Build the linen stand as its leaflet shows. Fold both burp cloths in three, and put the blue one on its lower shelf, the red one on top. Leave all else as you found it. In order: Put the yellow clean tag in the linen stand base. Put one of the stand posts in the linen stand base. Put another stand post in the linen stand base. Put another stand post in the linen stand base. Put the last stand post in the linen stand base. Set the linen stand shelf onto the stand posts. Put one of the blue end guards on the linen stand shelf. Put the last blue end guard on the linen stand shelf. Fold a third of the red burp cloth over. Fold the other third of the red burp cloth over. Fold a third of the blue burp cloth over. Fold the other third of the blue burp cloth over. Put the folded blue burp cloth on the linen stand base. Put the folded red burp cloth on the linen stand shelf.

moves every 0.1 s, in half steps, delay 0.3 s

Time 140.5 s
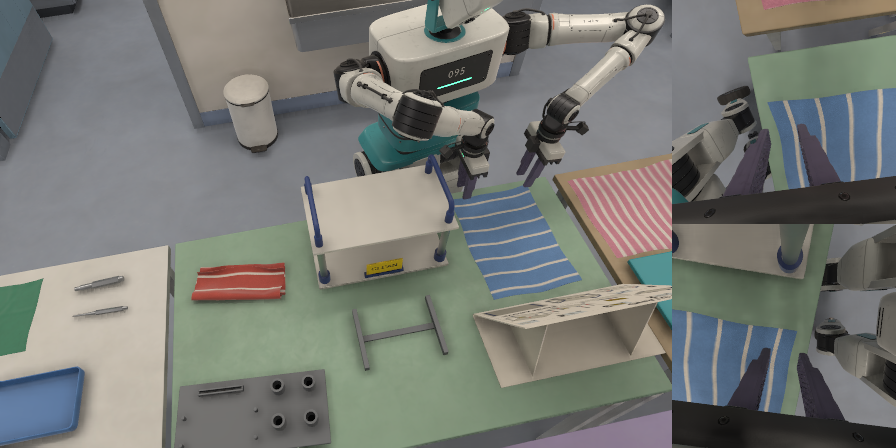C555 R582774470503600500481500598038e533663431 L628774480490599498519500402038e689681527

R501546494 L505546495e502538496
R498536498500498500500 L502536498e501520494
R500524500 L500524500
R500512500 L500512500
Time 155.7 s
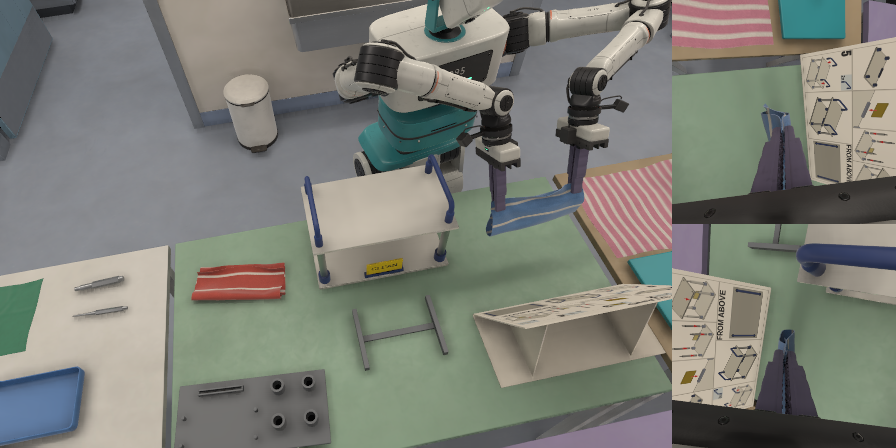C555 R589728422516586452480551584005e512636441 L638727435509586450520449416004e684665522

R487402488472492495500 L484404500473494493500e490470515
R470410480471492492500 L468410496471492492500e478458495
R449424473471490490500 L445424491471490490500
R438438468471490490500e401512500 L431438485473488491500
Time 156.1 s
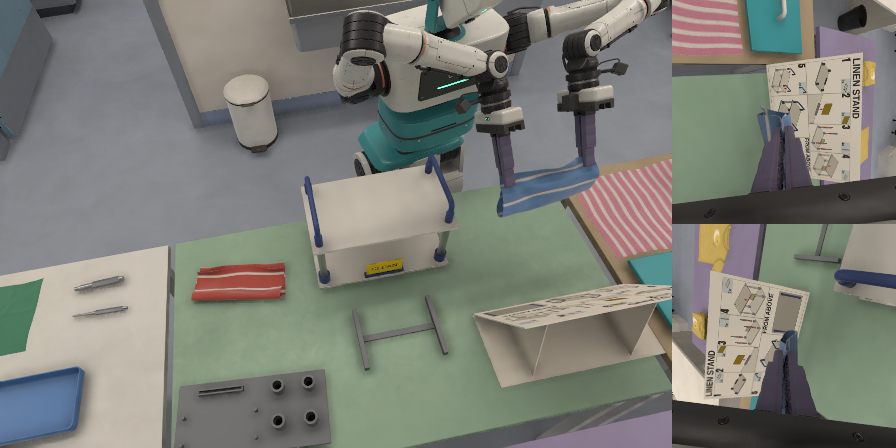C555 R588705421523573436479568570005e504627450 L636705435516573433521432430004e683658529

R441454468477492493500e410526491 L435454486477490491500
R455468476482494496500e429528489 L451468488483492494500
R477482489490496499500e461520491 L474484495490496497500
R494494497496500500500 L494496499496498500500
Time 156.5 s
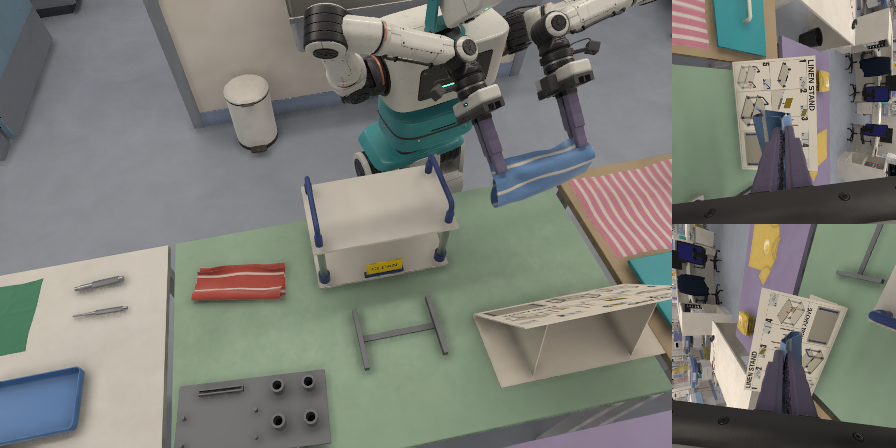C555 R576691415533557425480582553005e484629452 L623691433526557422520418447004e673645519

R500500498 L502500500
hold
hold
hold
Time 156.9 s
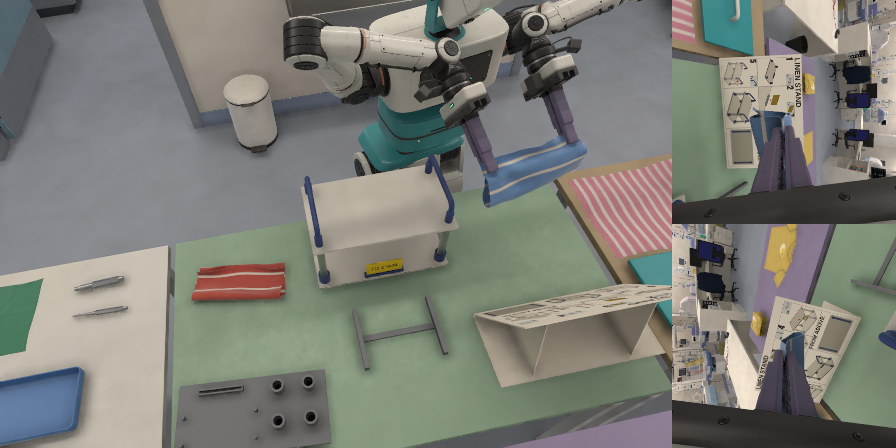C555 R573688413535553423480585549005e479631451 L620688432529553420520415452004e669642516

hold
hold
R498500500
hold
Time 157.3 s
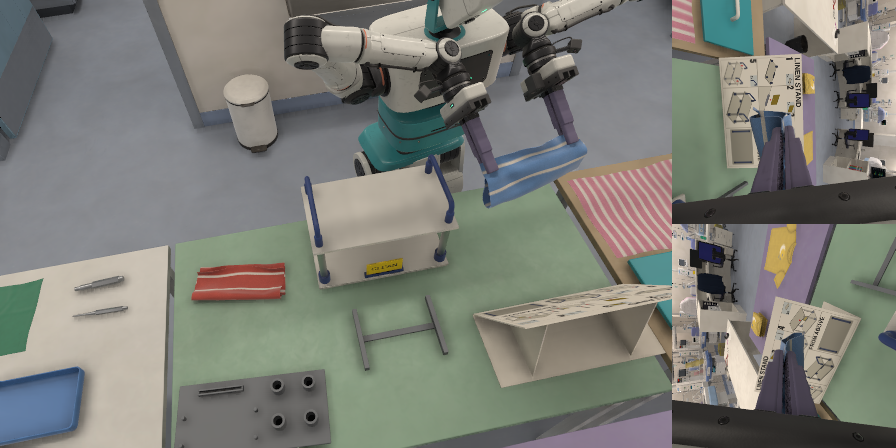C555 R573688413535553422480585549005e479631451 L620688432529553420520415451004e669642516

hold
hold
hold
B496500507
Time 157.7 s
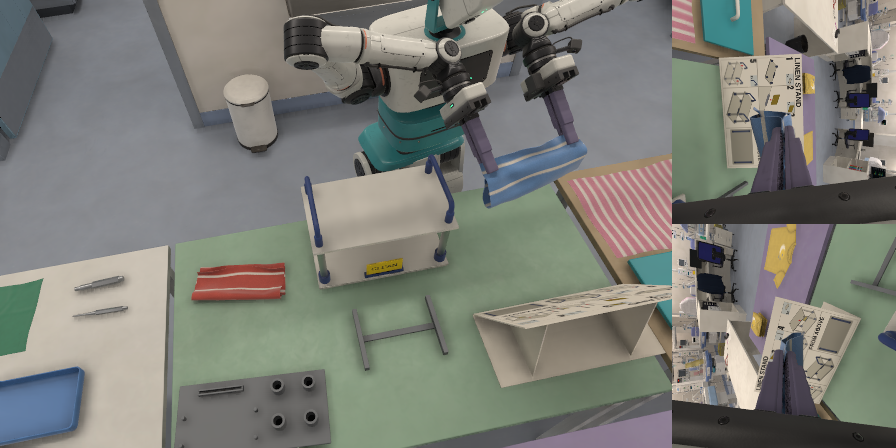C555 R573688413535553423480585549005e479631451 L620688432528553420520415451004e669642516

B490500518
B482500531
R501498504 B476499543
L501498504 B470498553
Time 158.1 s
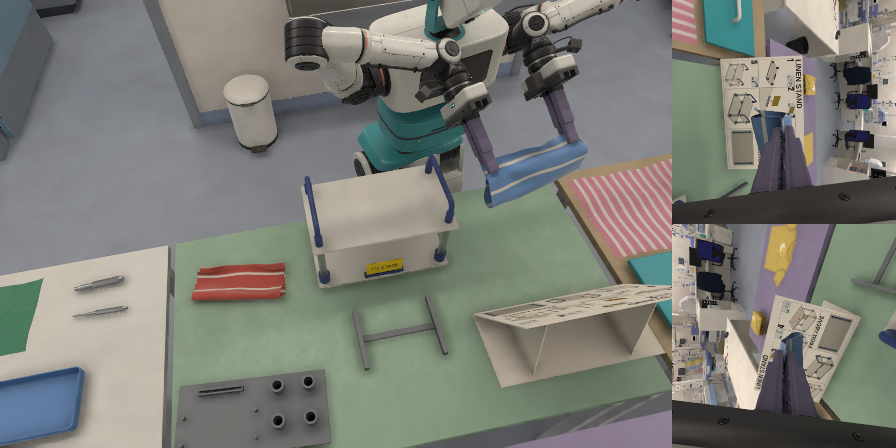C555 R575689415537553424479585549005e480631450 L621689435531553421521415452004e668642520

B466498562
B463498568
R500500502 B460497572
L502500502 B459497573
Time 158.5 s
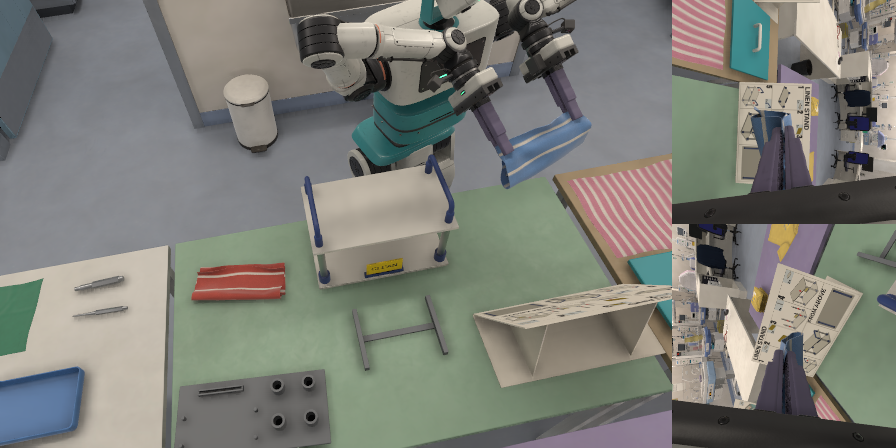C555 R587688432548553430472585545005e488631451 L630688459543553426529415456004e663642550

B460497573
B462498570
R500500498 B464498565
B468498558
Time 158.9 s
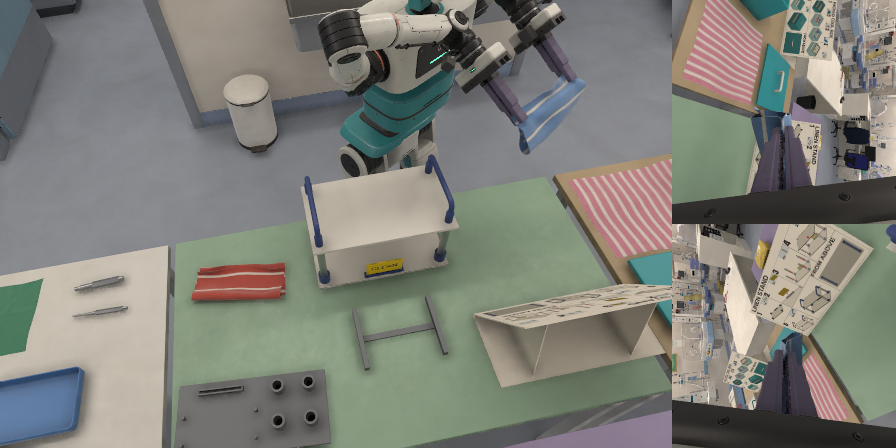C555 R600688458563553443462585537005e499631455 L635688494558553438538415464004e647642591

B473498549
L500500496 B480499538
R500502496 B487500525
B493500512
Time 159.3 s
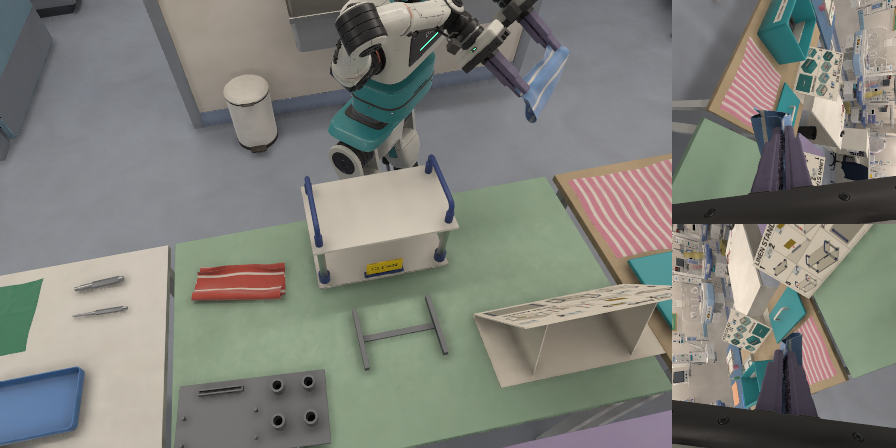C555 R606688481572553455456585529005e507631459 L634688523568552449544415471004e628642620

R500502496 L500502496 B494500500
B486500488
B473501476
R492496503 L494496503 B460502465
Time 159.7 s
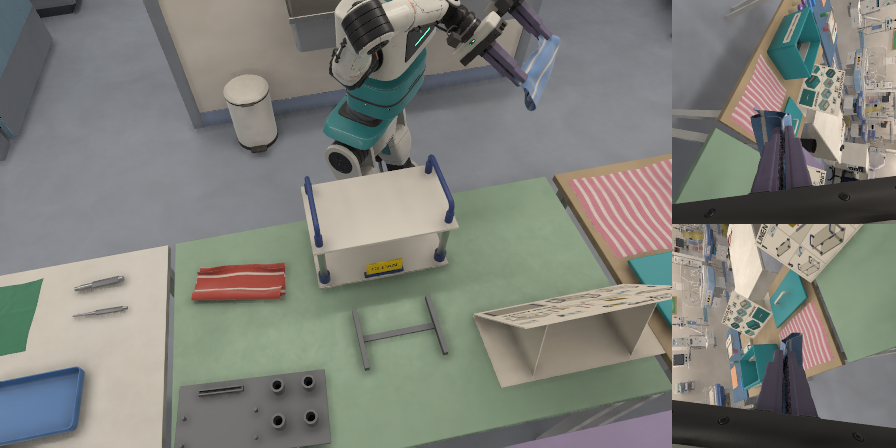C555 R606689487574553458455585527005e508631461 L632689530571553453545415473004e622642626

B450502457
B443502452
B440502449
R498498500 B441503449
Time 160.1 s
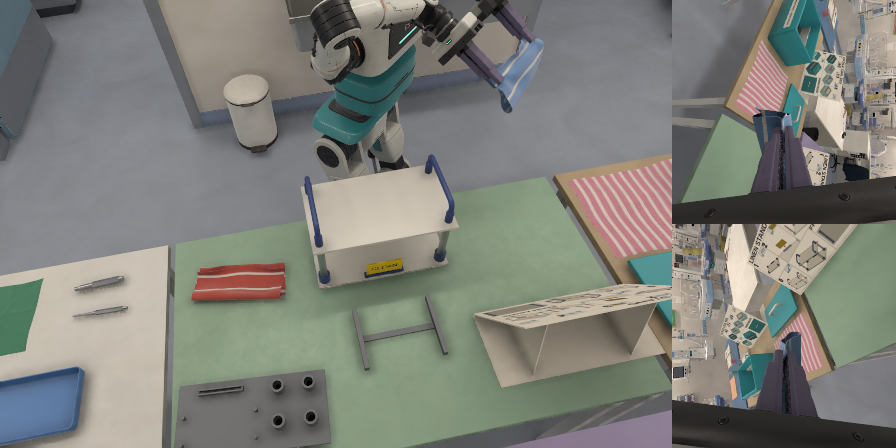C555 R584689487569553451458585532005e484631471 L614688528565553446542415468004e614642625

L500500500 B445503452
B452502457
B461501466
B473501477
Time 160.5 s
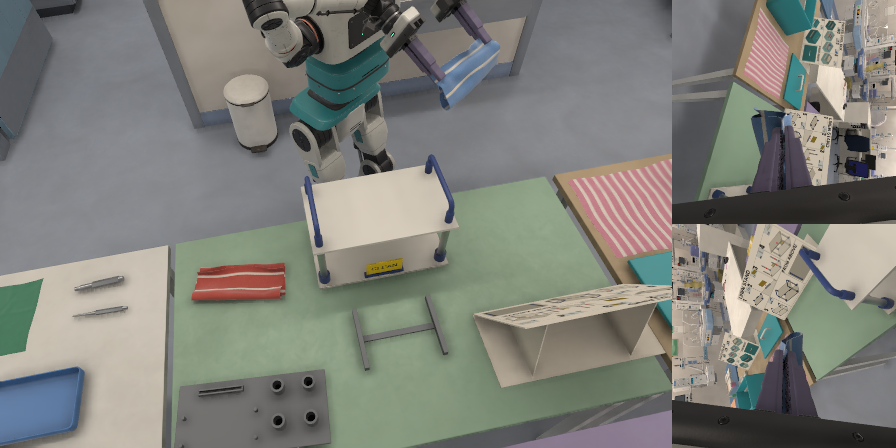C555 R549688494561553441464585538005e448632493 L585688529556552436537415462004e600642624

R504502499 L504502500 B487501488
L506502501 B498500492
B504500485
R500502496 B507500471
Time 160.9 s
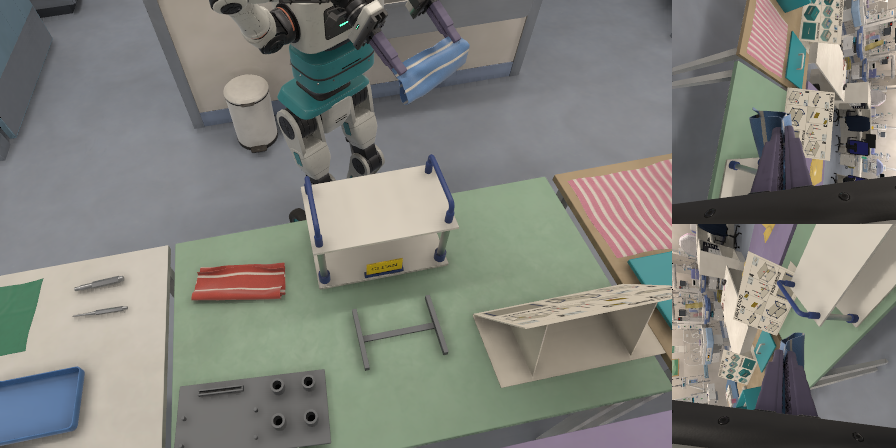C555 R532688499557552436467585540005e431632506 L571688532551552432534415460004e593642625

L498500498 B508499457
B510499445
R496500498 L498500498 B511499436
B512499431
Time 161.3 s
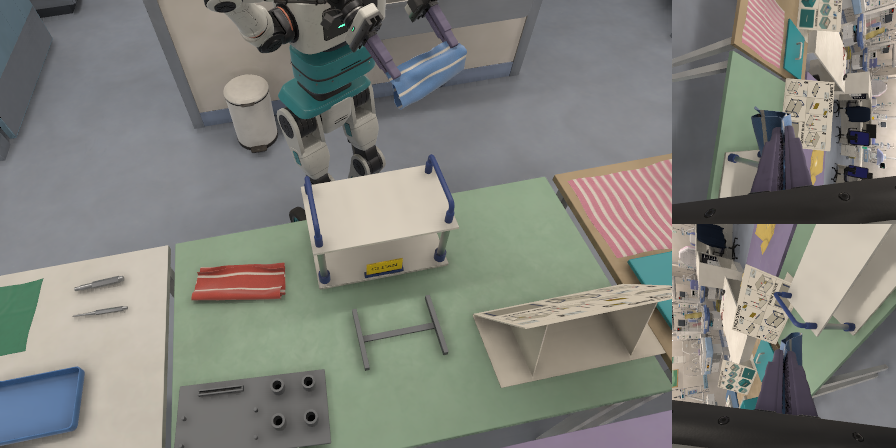C555 R525688493551553432470585543005e425631508 L567688522545553428530415457004e596642614

R498500500 B512499430
B513499432
B512500436
B510500444
